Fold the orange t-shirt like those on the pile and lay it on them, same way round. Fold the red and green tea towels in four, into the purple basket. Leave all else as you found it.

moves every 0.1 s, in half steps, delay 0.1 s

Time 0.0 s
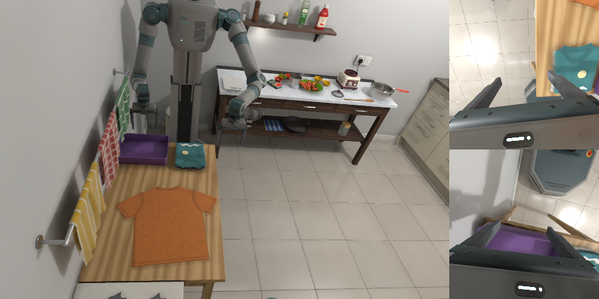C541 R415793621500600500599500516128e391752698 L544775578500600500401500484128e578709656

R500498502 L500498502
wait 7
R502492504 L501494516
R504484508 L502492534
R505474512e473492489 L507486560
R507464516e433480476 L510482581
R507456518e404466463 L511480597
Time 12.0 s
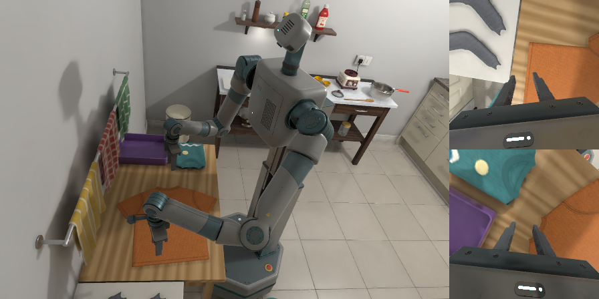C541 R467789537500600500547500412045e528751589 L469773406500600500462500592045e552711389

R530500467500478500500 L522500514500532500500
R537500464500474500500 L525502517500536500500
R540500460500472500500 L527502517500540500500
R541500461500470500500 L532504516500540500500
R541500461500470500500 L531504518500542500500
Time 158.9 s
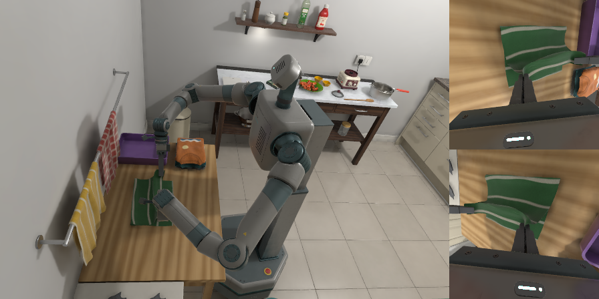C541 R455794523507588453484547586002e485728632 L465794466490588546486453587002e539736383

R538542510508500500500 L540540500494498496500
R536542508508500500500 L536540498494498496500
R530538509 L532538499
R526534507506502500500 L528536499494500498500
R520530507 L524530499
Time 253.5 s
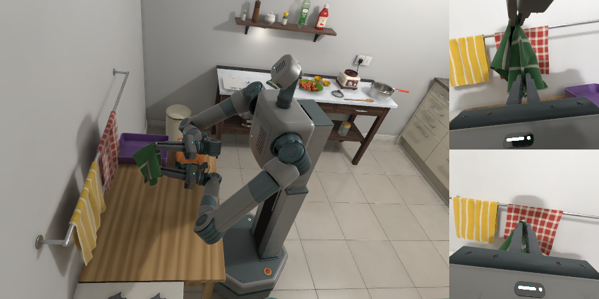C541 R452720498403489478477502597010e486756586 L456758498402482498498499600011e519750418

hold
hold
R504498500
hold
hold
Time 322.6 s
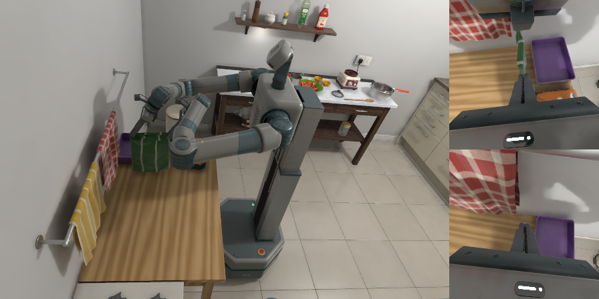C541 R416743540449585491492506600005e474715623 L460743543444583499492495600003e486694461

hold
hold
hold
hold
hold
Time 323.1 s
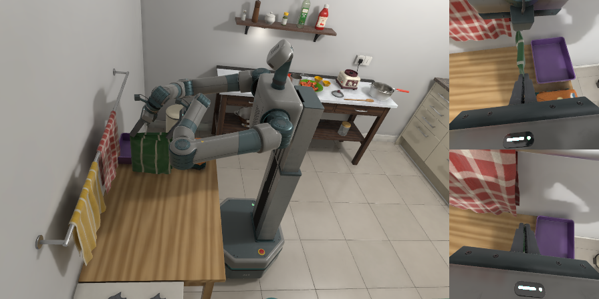C541 R416743540449585491492506600005e474715623 L460743543444583499492495600003e486694461

hold
hold
hold
hold
hold
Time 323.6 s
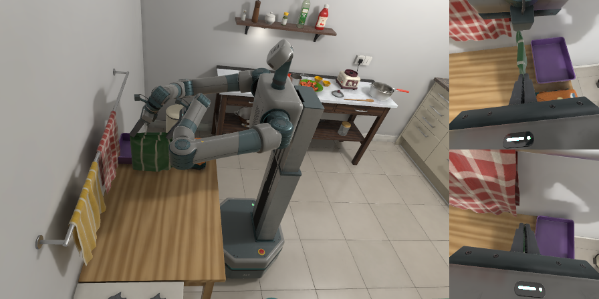C541 R416743540449585491492506600005e474715623 L460743543444583499492495600003e486694461

hold
hold
hold
hold
hold
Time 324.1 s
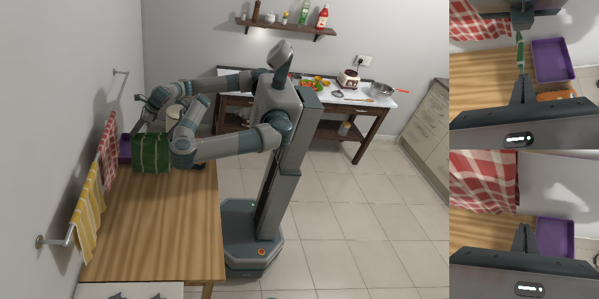C541 R416743540449585491492506600005e474715623 L460743543444583499492495600003e486694461

hold
hold
hold
hold
hold
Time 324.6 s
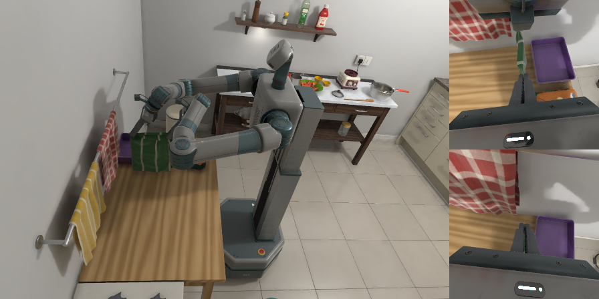C541 R416743540449585491492506600005e474715623 L460743543444583499492495600003e486694461

hold
hold
hold
hold
hold
hold
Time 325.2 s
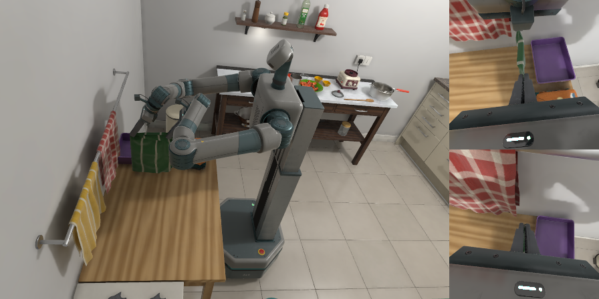C541 R416743540449585491492506600005e474715623 L460743543444583499492495600003e486694461

hold
hold
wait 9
R496500503 L496498503
R489500504500500502500 L489500504500500502500
R479502508501500504500 L479502508499500504500
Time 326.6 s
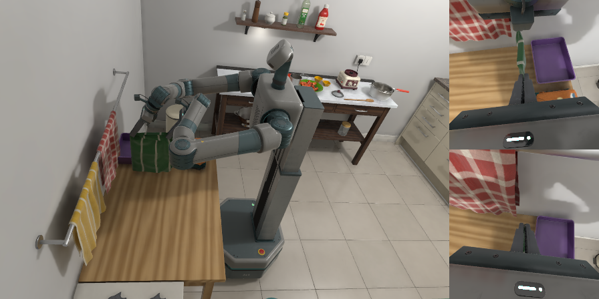C541 R416743540449585491492506600005e474715623 L459743544444583499492495600003e486694461

R472504512499500506500 L474504512499500506500
R467506517499500506500 L467506517499500506500
R462508522500502508500 L462506522500502508500
R461508529500502508500 L461508529500502508500
R462510533500500508500 L464508532500502508500
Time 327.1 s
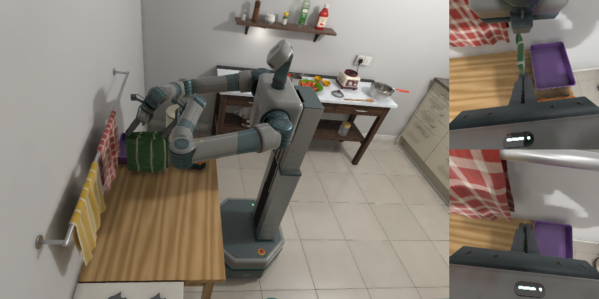C541 R409745543445583491492505600005e474715624 L452745547440580499492495600003e486695463

R465508538499500506500 L467510538501500506500
R468510543499500504500 L471510545501500506500
R473510549 L473510549e487504546
R476512552498500502500 L476510552
R484514550 L482512551498500502500
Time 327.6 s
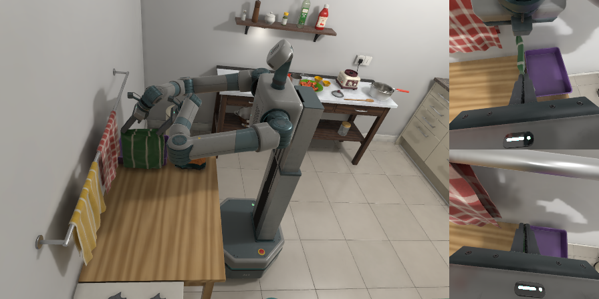C541 R401747552443581491492505600005e475716631 L445747555438578499492495600003e483697471

R488518550498500502500 L488518550
R491524547496500503500 L493524546496500503500
R493528544496500501500 L495528542496500501500
R495534542496500499500 L496532542496502501500
R496534542494500499500 L496534542496502499500
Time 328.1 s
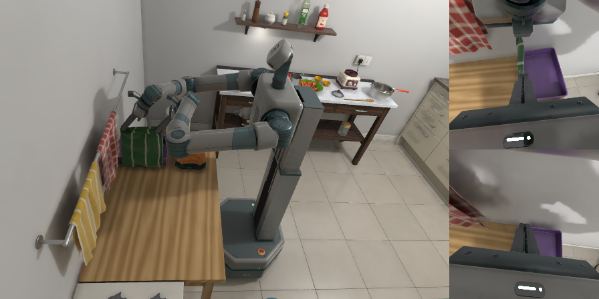C541 R398752562442581489492507599005e478719640 L442752565437578497492497600003e481700482

R496534542494502499500 L496534542496500499500
R496534542494500499500 L497534544496500499500
R496534542496500499500 L499534543494500499500e497514554
R498534541496500499500 L498534541494500499500e499514551
R498534541493500497500 L498532541496500499500e500514549
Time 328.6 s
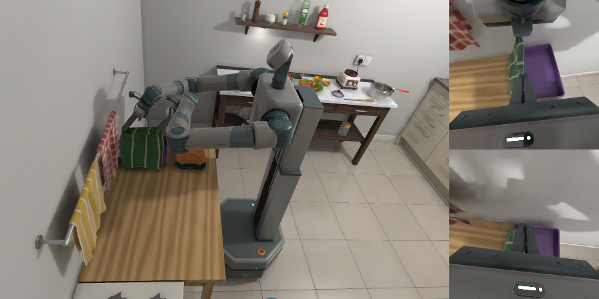C541 R397761572443581486492512599005e482725651 L440761576438578494492502600003e480704495

R498532539 L498532541495500497500e502518549
R496532542495500495500 L498532541495500495500e502516551
R498532541495500495500 L498532541495500495500e503514554
R497532544494500493500 L498532541496500493500
R496530542496498493500 L498532541496500493500
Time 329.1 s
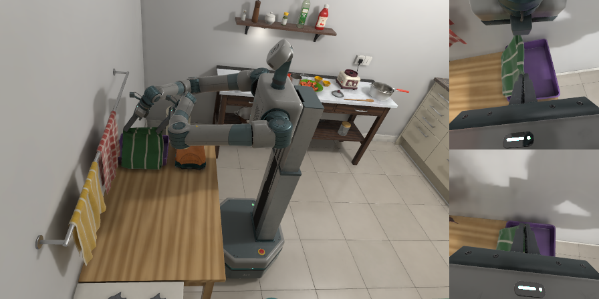C541 R396768581445582483493515599005e485728656 L439768584440580491492505600003e480707504

R498530539496498493500 L498530541496500493500
R498528537496498493500 L498528539497500495500
R499524533 L497522533499500494500
R498520529497500495500 L498518529499502496500
R499514523 L498514521499502496500
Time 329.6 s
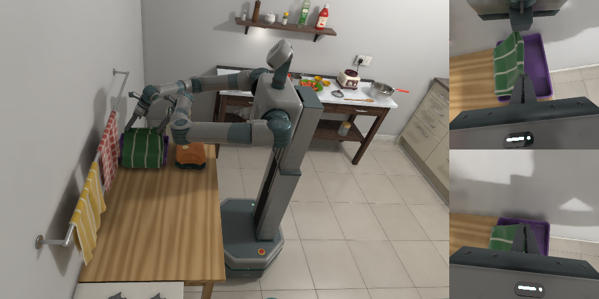C541 R395774589450584480492518598005e488729662 L438774593445583489492508599003e482710515

R499510515499500496500 L501510516
R502504508 L502506508500500498500
hold
hold
hold
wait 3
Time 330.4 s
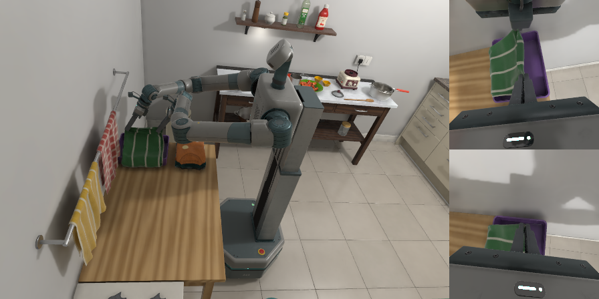C541 R395776592451585480493519598005e489729663 L438776595446584489493509599003e483711519

R503496495 L501496496
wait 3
R502498498
hold
L504498499
R501502504 L503502505
R501506512 L503506514
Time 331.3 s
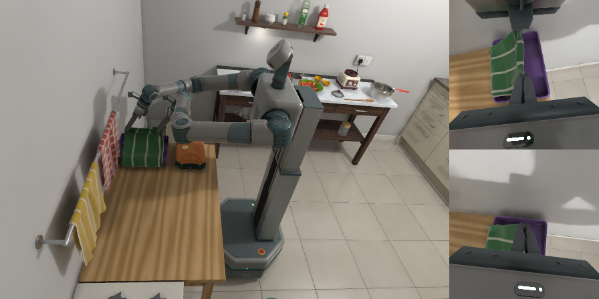C541 R395776592451585480493519598005e489729663 L438776595446584489493509599003e483711518

R499512525502500498500 L499512525502500498500
R499516535504500497500 L499516533504500497500
R498520539504500497500 L498520537505500497500
R498520539505498497500 L498520539505500497500e511510541
R498520539 L498520539e513508540
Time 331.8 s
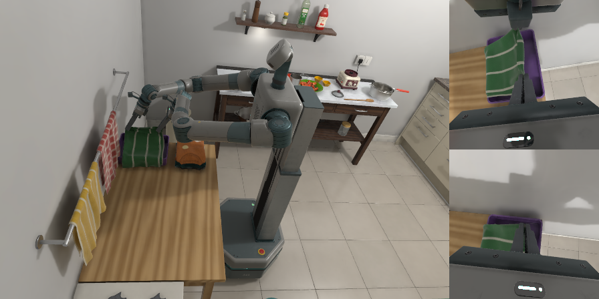C541 R394779597453586481493518598005e490730665 L438779601448585490493507599003e484713524

R496518540504500497500 L498520539504500497500e513508542
R496520542504500497500 L498520541504500497500
R496518542504500499500 L498520541506500499500
R496518542506500499500 L496518542
R498518539 L498518539504500499500
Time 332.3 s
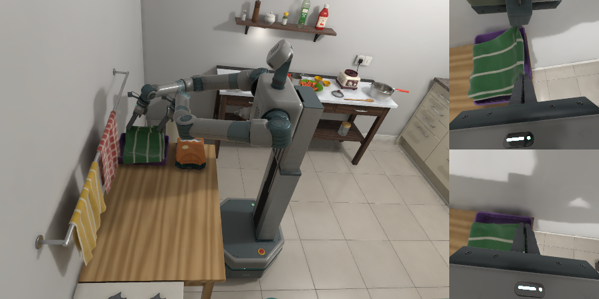C541 R393784606455587483492515599005e492730668 L437784610450586492492505600003e487715532

R499514533504500499500 L499514533504500499500
R499510527 L499510525
R501504516502500500500 L501504514
L501500506
R502498500
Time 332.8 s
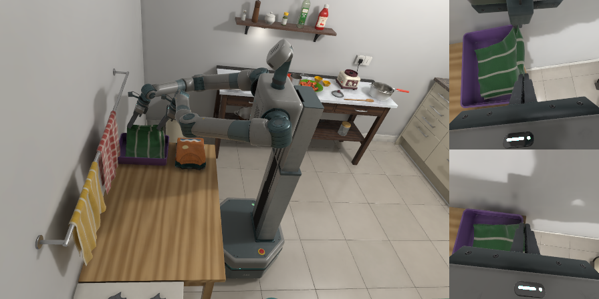C541 R392788613455588485492513599005e493730671 L436788617450586494492503600003e490717539

hold
hold
hold
R503502495502500500500 L503502493502500500500
R504508489504500499500 L504508489504500499500
R505516483508500498500 L505514483508500498500
